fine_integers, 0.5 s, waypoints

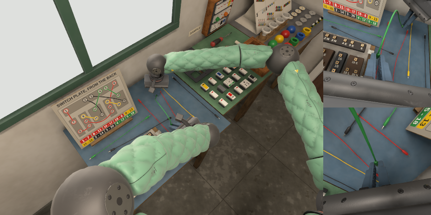R 886 -171 97, -3 3 -100, 66 75 0, 7. L 667 -77 183, 71 4 -71, 7 -100 1, 7. Base. Camera 394 246 1028, 38 -35 -86, -66 -75 2
88593,-17095,9683,-10931,-29007,-293,737,66746,-7711,18308,-28816,-1043,-11939,736,0,0,0

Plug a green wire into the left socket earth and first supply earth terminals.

83205,-6766,11364,-14761,-22398,-3949,46,67252,3399,21473,-28231,-2696,-11737,16,7,8,1
